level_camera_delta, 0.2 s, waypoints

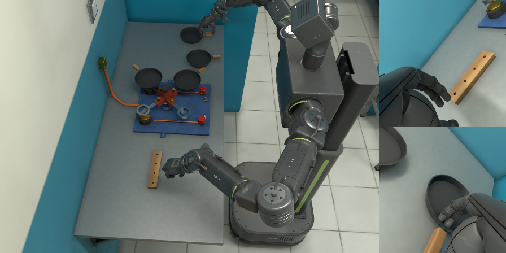R 96 1263 1554, 7 100 0, -100 7 -5, 50, tips 12 8 104, 20 71 106, 6 70 105, -8 34 54, -18 33 49. L -52 1160 639, 0 100 0, 95 0 -31, 26, tips 12 -20 104, 20 -58 105, 6 -58 105, -8 -34 56, -18 -33 49. Base. Camera 1279, 0 81 59, 100 0 0

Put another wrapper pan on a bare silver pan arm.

R499497499500500500484t503537490i499483498m499484496r500500498l501500499 L500500500500500500501t500500500i499500500r500500500l500500500 B500500500
